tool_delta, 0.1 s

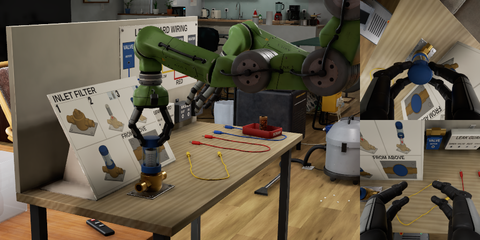R 57 312 1681, -51 82 25, 45 0 90, 50, tips 18 -33 147, 18 33 147, -18 32 146, -18 -33 146. L -75 367 1446, 0 100 0, -99 0 -14, 31, tips 18 24 145, 18 -23 145, -18 -23 145, -18 23 145. Base. Camera 511, 0 21 98, 100 0 0

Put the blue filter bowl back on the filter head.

R500500500t500500500i500500500m500500500r500500500 L501499502500500557485t499480492i503527488m503528488r503473489 B500500500
